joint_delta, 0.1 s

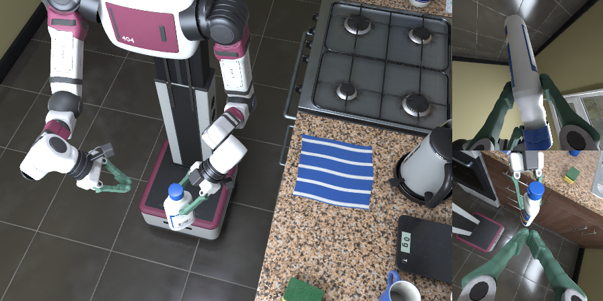R joints 47 0 70 -132 108 -73, 465 47 219, -15 62 -77, 97 24 0, 0. L joints -1 10 126 41 -85 -32, 431 175 118, 51 -55 -67, 73 68 0, 44. Torso joints 895. Camera 885 437 1222, -50 -14 -86, -26 97 -1

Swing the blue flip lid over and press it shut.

R518525487525506500500 L474607561518544633491
